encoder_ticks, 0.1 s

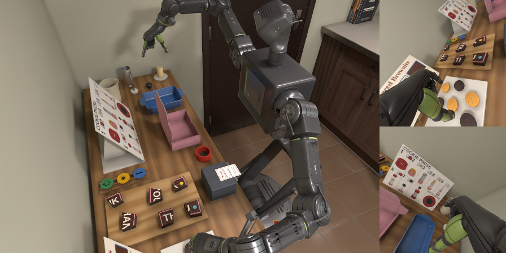R joints 0 116 20 104 106 -66 23, 436 -396 351, 0 0 -100, 100 0 0, 72, tips 15 -12 123, 15 106 124, 6 43 74, -10 40 66, -21 39 60. L joints 25 57 9 78 85 -87 -49, 476 483 121, 10 -8 -99, -76 64 -13, 50, tips 15 -2 125, 15 -90 125, 6 -44 75, -10 -40 66, -21 -39 60. Torso joints 441. Base. Camera 562 782 942, -17 -71 -68, -96 28 -6
2049,3364,2270,3236,3257,1293,2314,72,15,-12,123,15,106,124,6,43,74,-10,40,66,-21,39,60,2331,2693,2148,2934,3012,1058,1485,50,15,-2,125,15,-90,125,6,-44,75,-10,-40,66,-21,-39,60,441,0,0,2048

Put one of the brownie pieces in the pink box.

2049,3364,2270,3236,3257,1293,2314,72,15,-12,123,16,106,124,6,43,74,-10,40,66,-21,39,60,2332,2693,2148,2934,3012,1058,1485,43,15,-8,125,15,-85,125,6,-44,75,-10,-40,66,-21,-39,60,441,0,0,2048
